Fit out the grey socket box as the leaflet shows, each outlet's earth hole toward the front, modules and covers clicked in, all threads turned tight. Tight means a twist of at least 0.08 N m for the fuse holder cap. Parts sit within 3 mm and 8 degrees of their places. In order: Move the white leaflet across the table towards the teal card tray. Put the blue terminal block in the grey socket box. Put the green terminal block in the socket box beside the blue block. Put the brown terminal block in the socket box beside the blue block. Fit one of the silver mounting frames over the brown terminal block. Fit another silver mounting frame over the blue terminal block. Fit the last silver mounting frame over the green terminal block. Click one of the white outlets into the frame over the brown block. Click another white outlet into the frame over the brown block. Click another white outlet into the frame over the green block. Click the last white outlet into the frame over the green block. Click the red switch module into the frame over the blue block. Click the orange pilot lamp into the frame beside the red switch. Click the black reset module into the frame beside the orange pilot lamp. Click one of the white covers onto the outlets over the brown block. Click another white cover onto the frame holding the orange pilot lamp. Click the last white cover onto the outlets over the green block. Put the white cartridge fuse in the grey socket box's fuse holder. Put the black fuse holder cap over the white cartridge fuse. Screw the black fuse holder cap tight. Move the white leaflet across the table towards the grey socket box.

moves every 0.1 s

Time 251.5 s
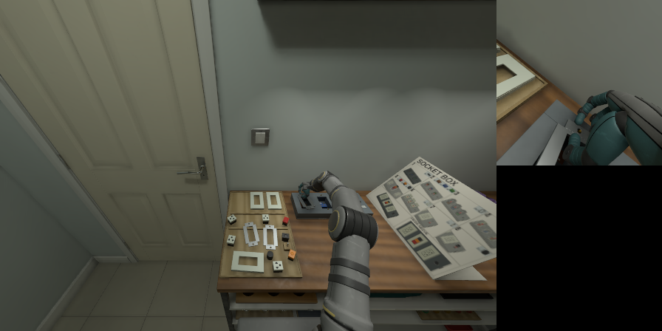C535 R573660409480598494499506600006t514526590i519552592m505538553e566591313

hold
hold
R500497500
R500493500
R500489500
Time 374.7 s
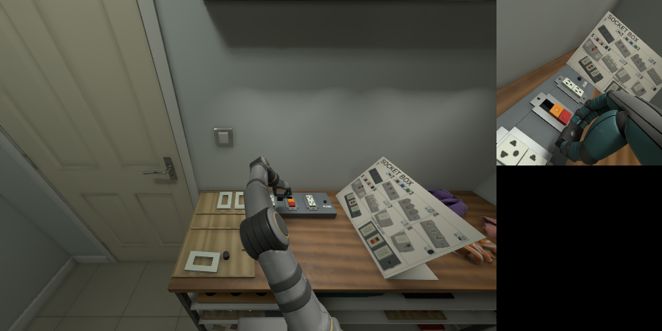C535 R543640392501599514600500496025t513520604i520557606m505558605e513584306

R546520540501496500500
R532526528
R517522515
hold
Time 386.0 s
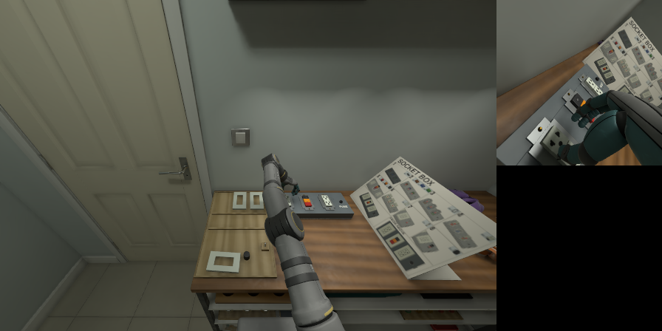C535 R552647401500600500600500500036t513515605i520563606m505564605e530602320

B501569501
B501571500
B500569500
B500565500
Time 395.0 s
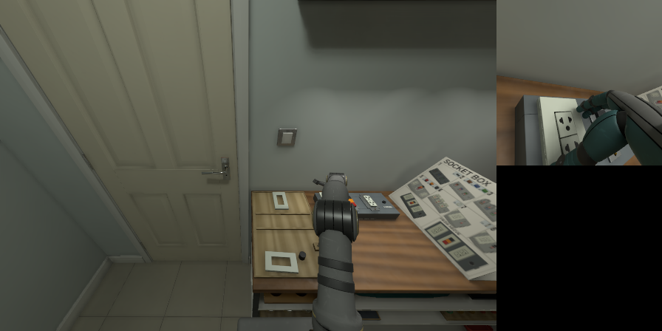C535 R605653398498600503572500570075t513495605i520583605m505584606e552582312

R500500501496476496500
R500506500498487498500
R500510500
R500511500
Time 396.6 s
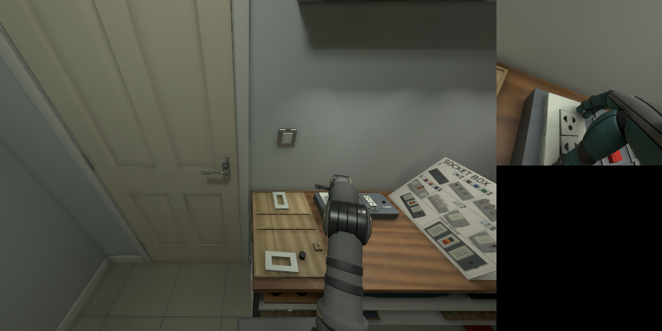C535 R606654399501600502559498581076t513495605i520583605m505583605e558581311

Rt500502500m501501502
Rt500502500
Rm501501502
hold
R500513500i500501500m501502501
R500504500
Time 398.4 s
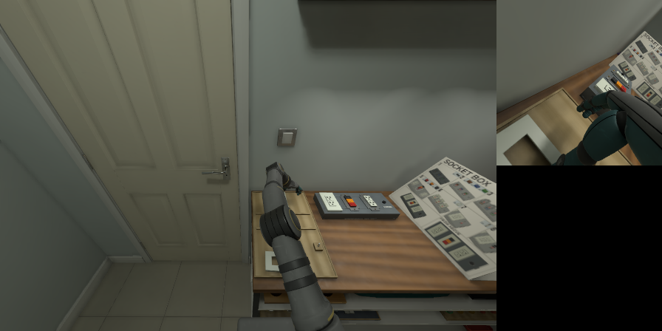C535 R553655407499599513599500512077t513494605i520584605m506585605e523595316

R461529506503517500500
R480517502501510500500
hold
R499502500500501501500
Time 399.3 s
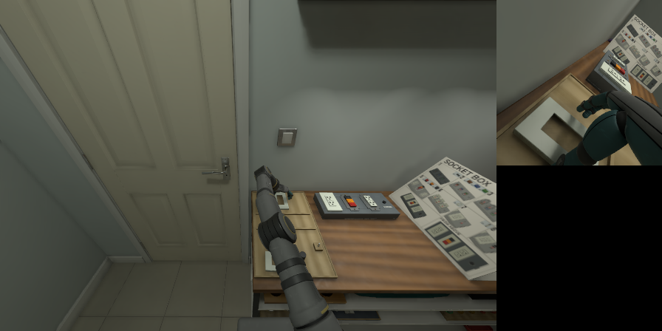C535 R545661408500599515600500500077t513494605i520584605m506585605e523607320

R502513501
R501513501
R501510500
hold
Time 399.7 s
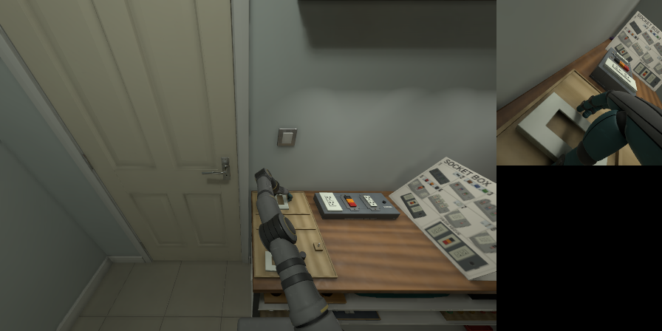C535 R545666408499599515600501500077t513494605i520584605m506585605e523609321

hold
R500500500
hold
Rm499500500
Rt500502500i500497500m499496500
Rt500505500i500495500m500494500
R501501500i500495500
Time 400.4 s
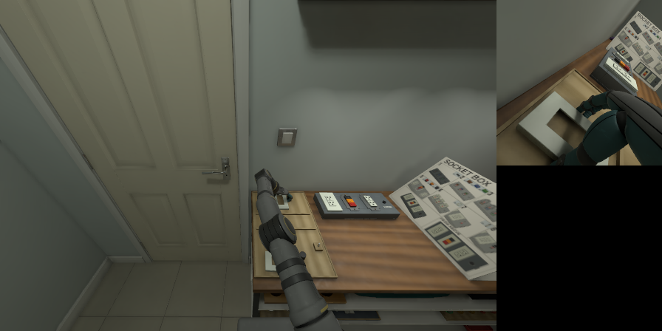C535 R545666408500599515600500500070t513498605i520580605m505581605e523609321

Rt500504500i500495500m500494501
R501500500t500502500i500498500m500494500
Rt500499500i499500500
Ri500501500m500495500
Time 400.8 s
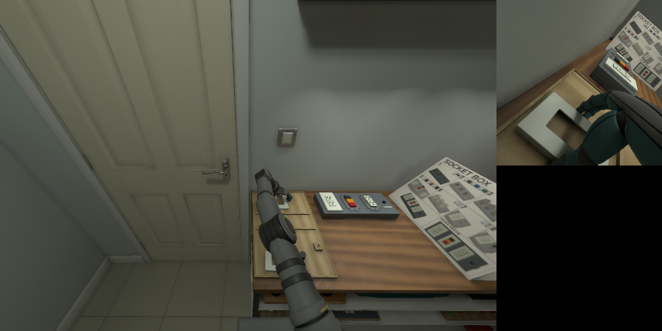C535 R546666408500599515600500500068t513497604i520579605m506578605e523609321

R500496500t500509501i500496501m500498501
R500489500t501518501i500491501m500495500
R500476499t501525500i499488501m500491500
R500464495t501522500i499489500m500489499
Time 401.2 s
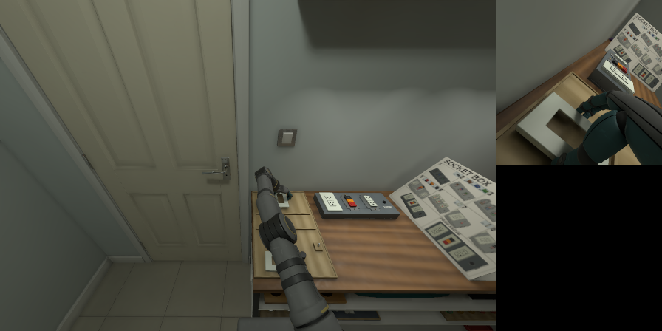C535 R545661408499599515600501500065t513501605i520578606m506578605e523608320

R493456487
R484456479i499488500
R477466473500500499500i499489500
R477480471
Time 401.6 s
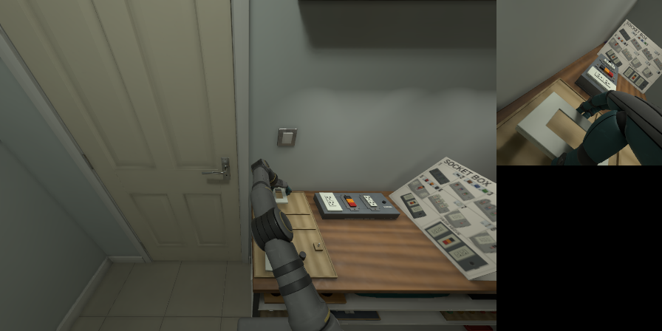C535 R540648401500599515600500500064t513500605i520577605m506578605e518595315

R484492478
hold
hold
hold
hold
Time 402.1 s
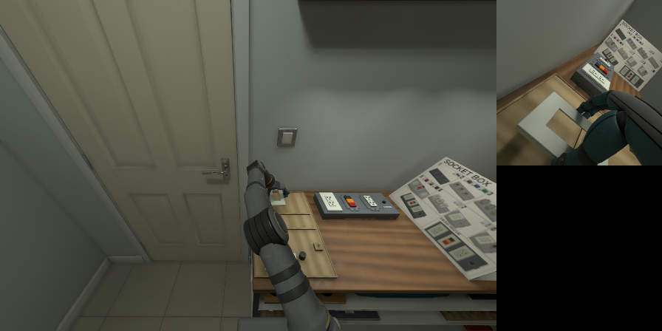C535 R537647397500599515600500500064t513500605i520577605m506578605e513590310

B500498500
B500491500
B500480500
B500468500
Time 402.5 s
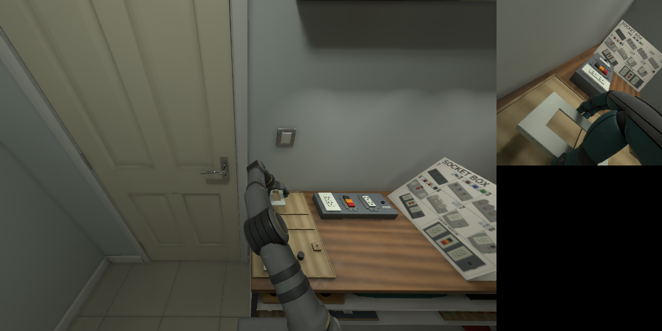C535 R537647397501599515600499500064t513500605i520577605m506578605e514590310

B499458500
B499449500
B499442500
B500436500
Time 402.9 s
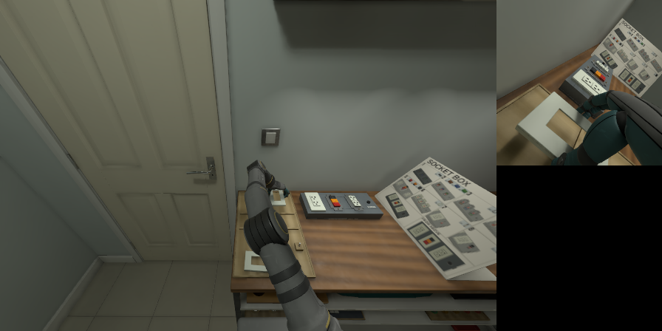C535 R537647397500599515600500500064t513500605i520577605m506578605e514590310

B500431500
B500427500
B499426500
B499428500
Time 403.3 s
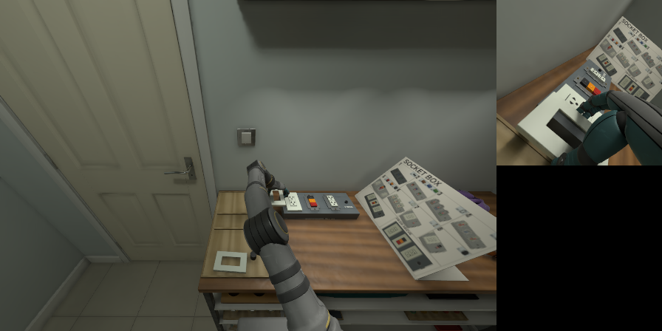C535 R537647397500599515600500500064t513500605i520577605m506578605e513590310

B499431500
B499435500
B499440500
B500448500
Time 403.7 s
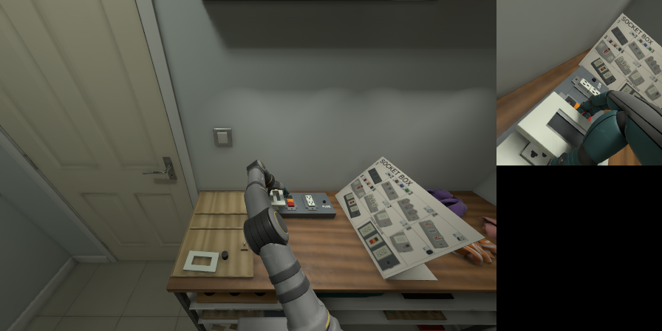C535 R537647397500599515600500500064t513500605i520577605m506578605e513590310

B500457501
B500468501
B500478500
B500489500
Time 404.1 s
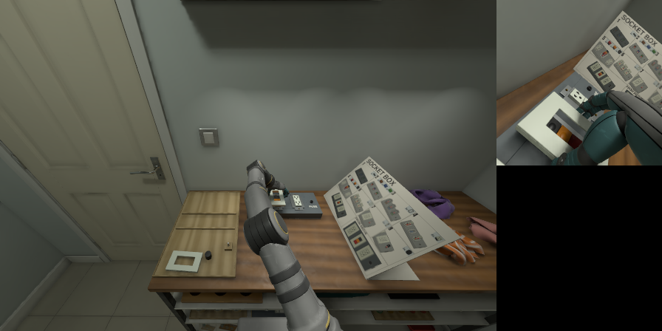C535 R537647397500599515600500500064t513500605i520577605m506578605e513590310

hold
hold
hold
hold
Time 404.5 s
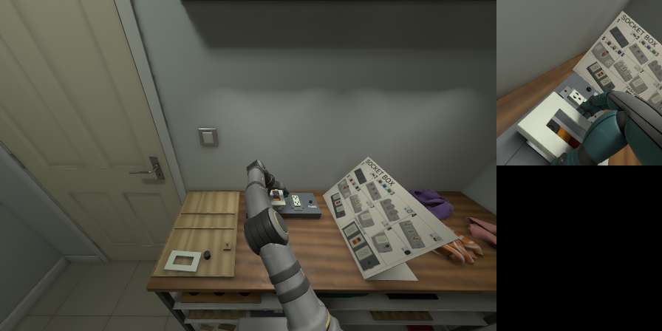C535 R537647397500599515600500500064t513500605i520577605m506578605e513590310

R503508500
R504516500
R504516500
hold
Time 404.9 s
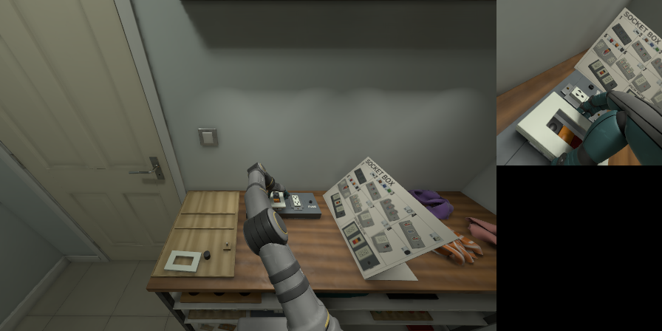C535 R538651397500599515600500500064t513500605i520577605m506578605e513591310

hold
hold
R501503501
R501506501500501500500t500521499i500489500m499490499
R501510501
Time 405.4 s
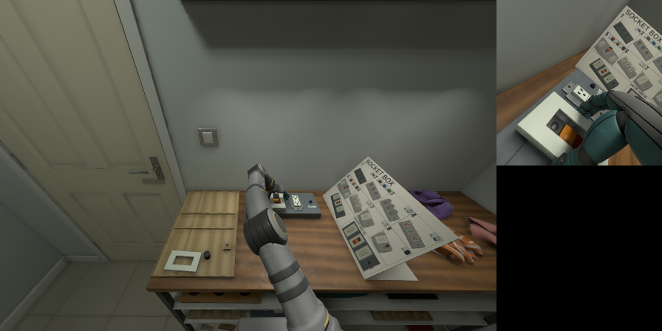C535 R538652397500599515600500500064t513500605i520577605m506578605e513592311

R501512501
R501511500
R501508500
hold
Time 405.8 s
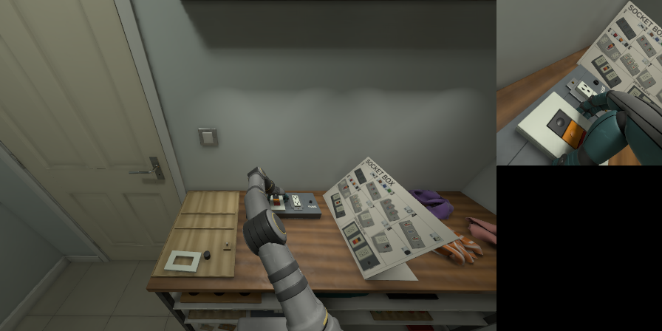C535 R538656398500599515600500499064t512500605i520577605m505578605e513594311

R500501500
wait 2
Rt501516501i499492501m500493500
Rt500505500i500497500m500497500
R501499500t500499500i500501500m500501500
R501498500t500499500i500501500m500501500
R501493500t500498500i500502500m500502500
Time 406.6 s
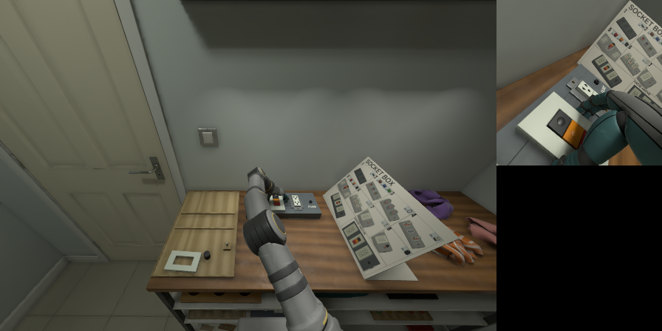C535 R538656398500599515600500499069t512498604i520579605m505579605e513594311

R501489500t500498500i500502500m500502500
R501488500500498500500t500496500i500504500m500504500
R501492500500495500500t500498500i500504500
R501496500498487500500
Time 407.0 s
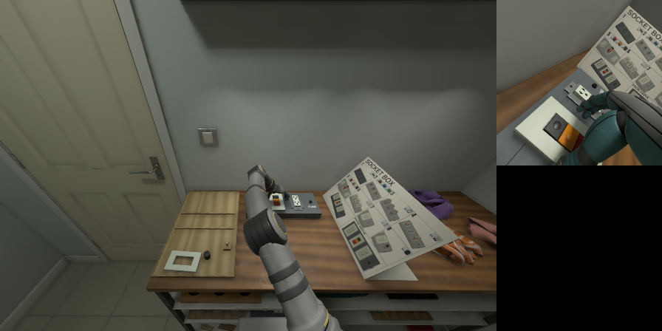C535 R538653398500599515600500502076t512495604i521584605m506583605e513592311

R501498500496477500500
R501499501494465499500
R500499501493456498500
R499499501493451497500
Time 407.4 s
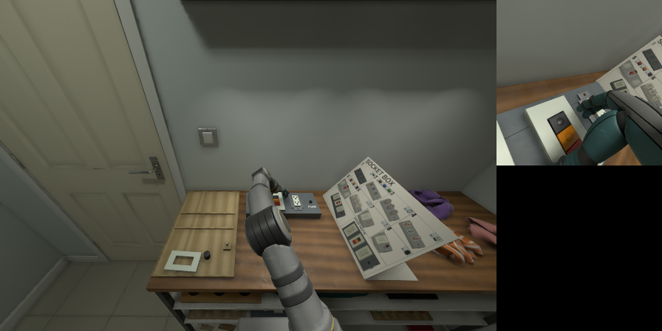C535 R538653398497600508594500535076t512495604i521584605m505583605e514585307

R500499501494452496500
R500499501495459496500
R501500501497469497500
R500502500498481498500
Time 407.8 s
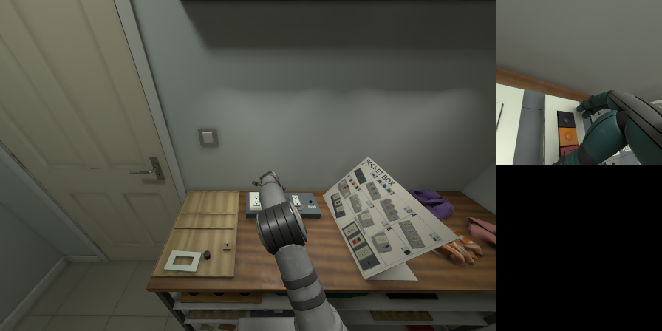C535 R538653398500600500563500578076t512495604i521584605m505583605e519577303

R500505500
R501510500
R501512500
R501513500
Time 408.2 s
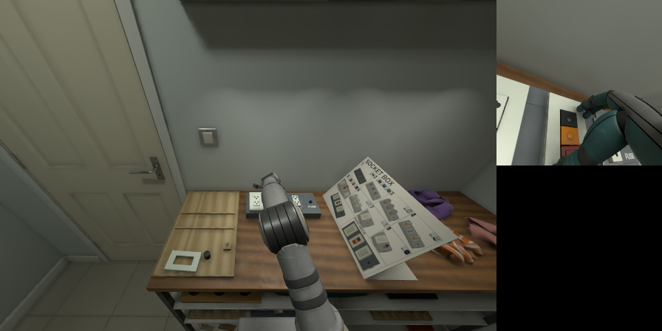C535 R538654399501600501559499581077t512494604i521584605m505583605e520576304

R500514499t501501500
R500514500m500501501
hold
Rt501502501
hold
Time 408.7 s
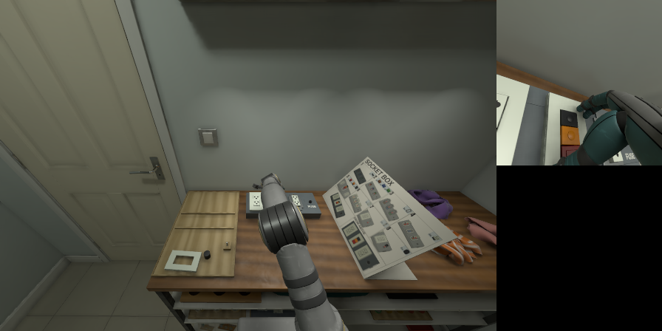C534 R538654399501600501559498581077t512494604i521584605m505583604e520577304

Rm500502502
R500512499t502501501m500503502
R500505499
R499496499498500501500m501504502
R494481496498499501500
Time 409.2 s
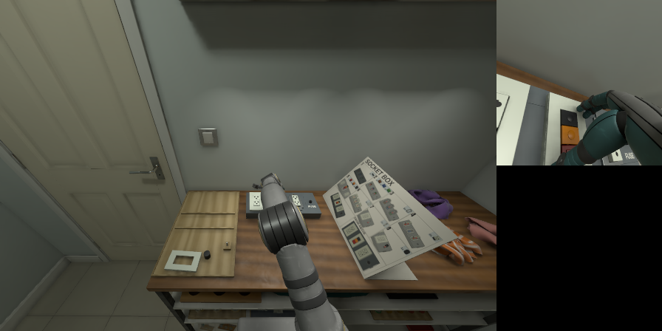C535 R537654398501600501559499581076t513495605i521584605m505584605e520576303

R487468490499498501500
R471467479500495501500t500499500m500499500
R456479468500493500500m500498499
R441491459500491500500t499499500
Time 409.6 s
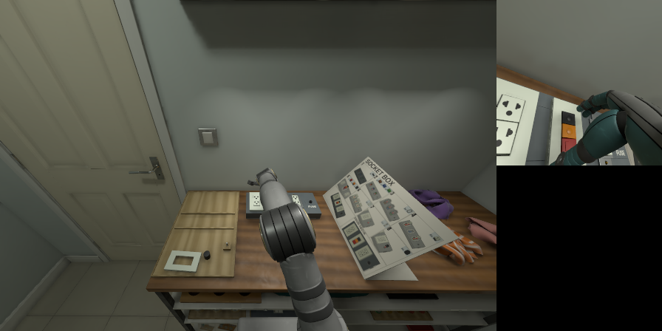C535 R529645392500600500555500584078t514494605i521584605m506585606e520570295

R433497454499489500500
R430499451499488500500
R429500451499488500500
R429500451499488500500
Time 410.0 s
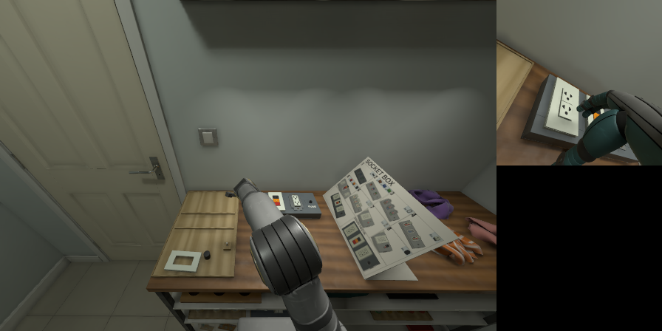C535 R506644376501600500543499590078t513494605i521584605m506585605e516564283

R428500451499488501500
R429500450499488501500
R429500450500489500500
R429501450500489500500
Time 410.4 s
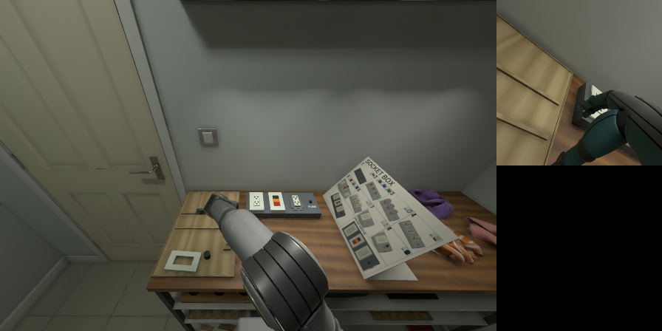C535 R482644359500600500530500595078t513494605i521584605m506585605e513562274

R429503451500488500500
R428512451499488500500
R430522452499488500500
R436534456499489500500
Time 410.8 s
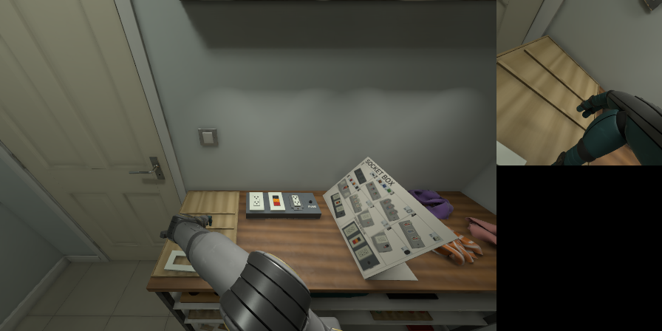C535 R457647343501600500517500599078t513494605i521584605m506585605e506565269

R445539462500491501500
R462536473500493501500
R477526483
R490514492
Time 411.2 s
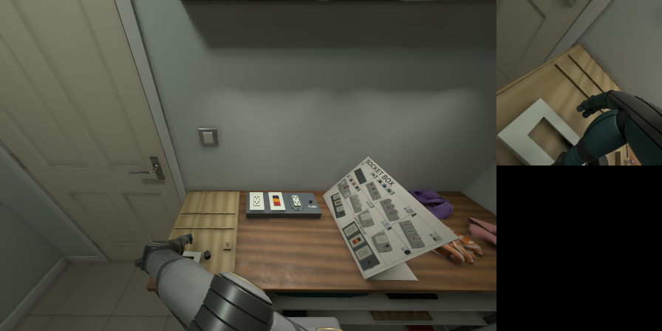C535 R442659332501600500508500600078t513494605i521584605m506585605e497572266

hold
hold
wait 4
R502500502
hold
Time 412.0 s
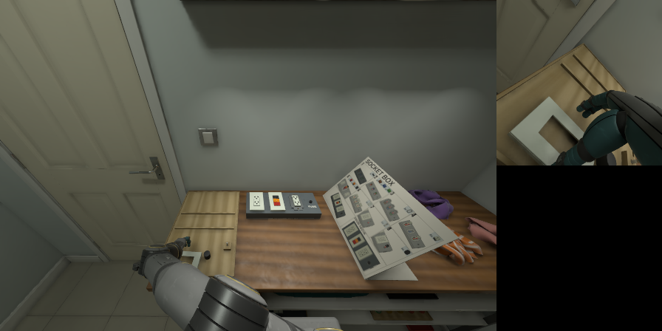C535 R441661331500600500507500600078t513494605i521584605m506585605e496573266

hold
hold
hold
R501504497
R501507495499499500500
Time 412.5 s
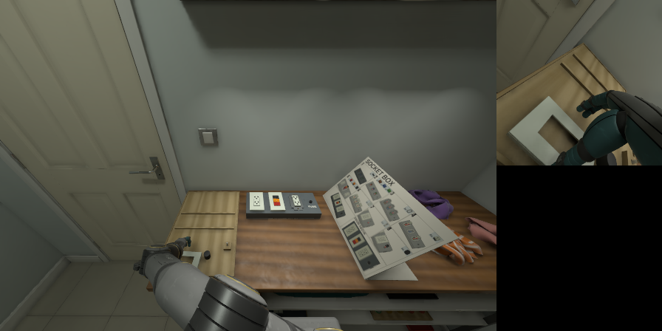C535 R441662331500600500507500600078t513494605i521584605m506585605e496573266

R501509496
R500508500
R500506504
R501504505
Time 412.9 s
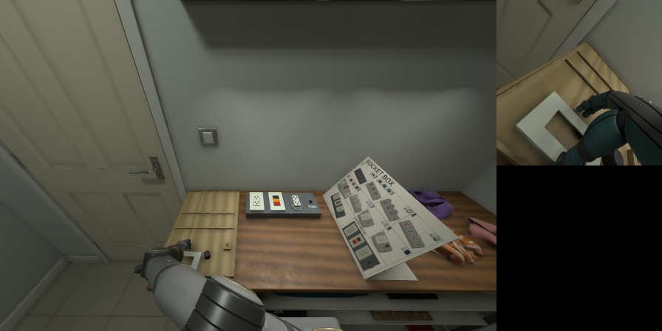C535 R441664331500600499507501600078t513494605i521584605m506585605e495574266

R501503504
R502504502
hold
R501502501
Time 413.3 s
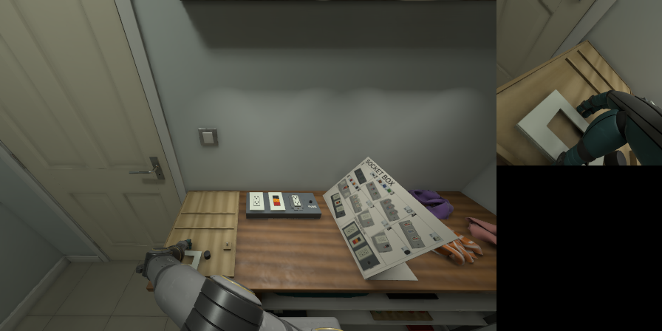C535 R441666331500600499507501600078t513494605i521584605m506585605e495575266

hold
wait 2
R501500500t500502500i499496500m500497500
Rt500504500i499494500m500495500
Ri500494500
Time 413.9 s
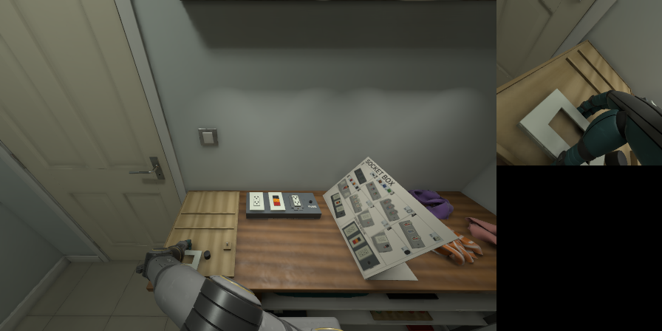C535 R441666331500600499507501600071t513497605i520579605m506581605e494575266

Ri500495500m500495500
Rt500497499i500499500m500495500
R501499501m500495500
R501495501m500495500
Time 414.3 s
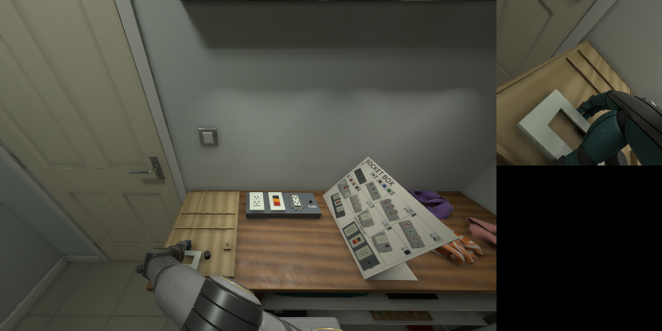C535 R441666331500600499507501600070t513494604i520578605m506576605e494575266

R502488501m500495500
R505475503500501500500t500506501i500497500m500499500
R511463506500504500500t500515502i500493501m500496500
R524456513500508500500t500523502i500490501m499493499
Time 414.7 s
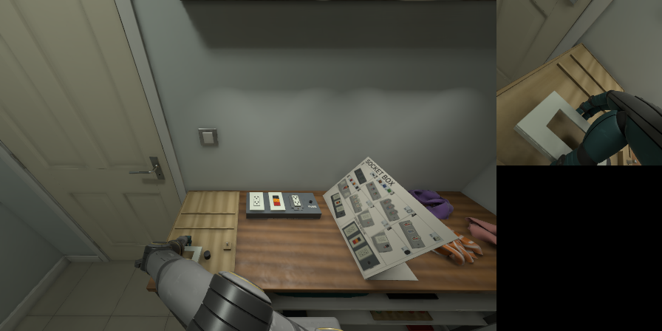C535 R443657332500600499509501600066t513497605i520576605m506576606e497572266

R538457521500514500500t500523501i499490500m499489498
R554467529500519500500i499489500
R565479535500523500500
R571489539500525500500
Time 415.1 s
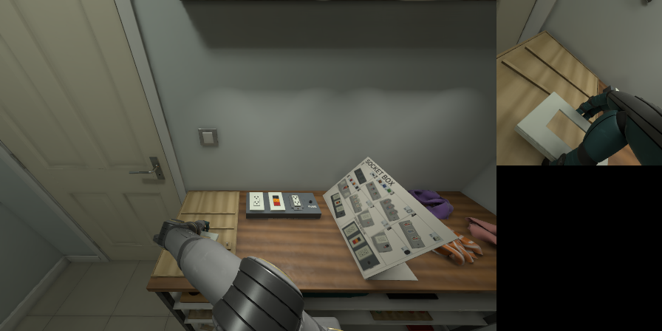C535 R460647342500600499530501595064t513498605i520575606m505575605e506565268

R573495540500526500500
R574498540500526500500
R574500539500526499500
R574500540500526499500
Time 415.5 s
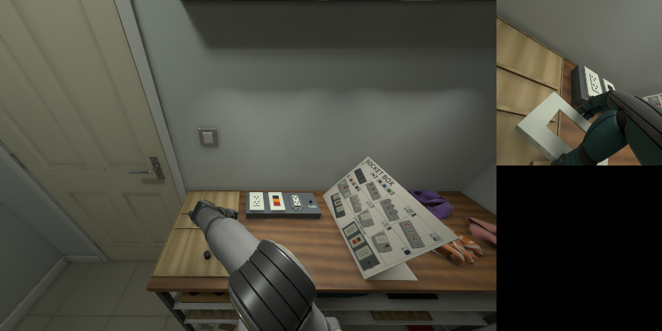C535 R485646355499600499558501582064t513498605i520575606m505575605e510564272

R574500540500526499500
R573499540500525500500
R573499539501525500500
R573500539501525500500
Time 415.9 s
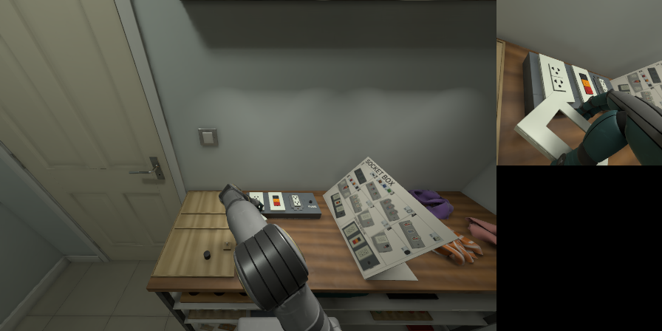C535 R509646369499600499579501561064t513498605i520575606m505575605e510566281

R574500539501526499500
R574500540500526500500
R574499540500526500500
R574499540500525500500
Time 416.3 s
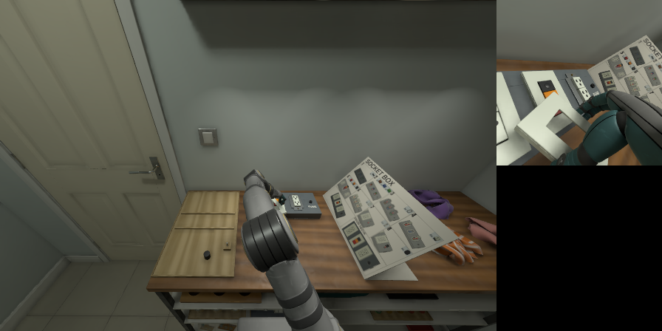C535 R531646381500600499593501537064t513498605i520575606m505575605e512573294

R573500539501525500500
R569500536501524499500
R562502533501522500500
R547510525501516500500
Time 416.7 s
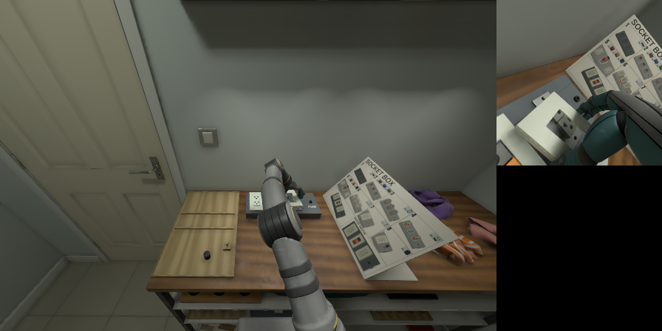C535 R557647394500600499600500507064t513498605i520575606m505575605e521586311

R532518517501511500500
R517516509
hold
R502502501
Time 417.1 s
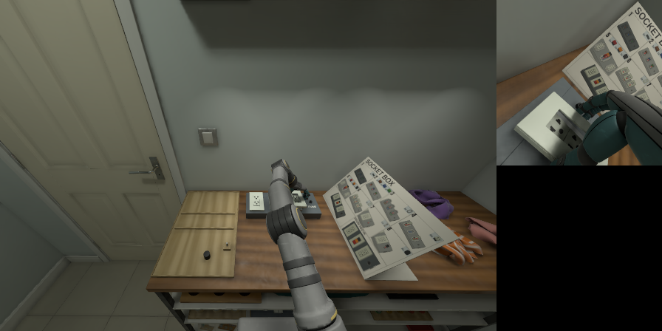C535 R563651397500600500600500500064t513498605i520575606m505575605e527594317

hold
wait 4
R500499499
Rt500520501m501489499
hold
